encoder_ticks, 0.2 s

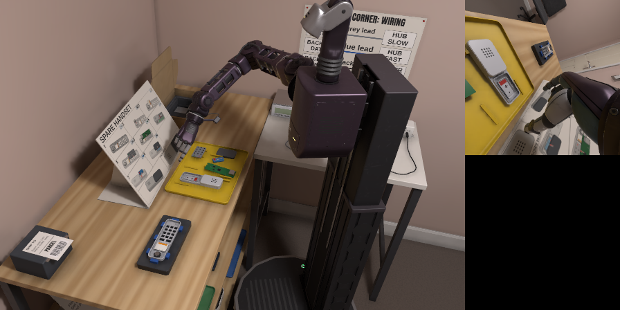R joints 65 73 -94 109 91 -24 -59, 450 -236 108, 37 -7 -93, 22 97 2, 50, tips 13 -3 104, 13 83 105, 5 36 62, -8 34 56, -18 33 50. Torso joints 714. Base. Camera 410 964 1003, -9 -79 -60, -100 9 4
2783,2876,974,3283,3089,1775,1375,50,13,-3,104,13,83,105,5,36,62,-8,34,56,-18,33,50,714,0,0,2048

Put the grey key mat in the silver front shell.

2759,2955,984,3284,3160,1769,1294,50,12,-4,104,13,82,105,5,36,61,-8,34,55,-18,33,50,714,0,0,2048
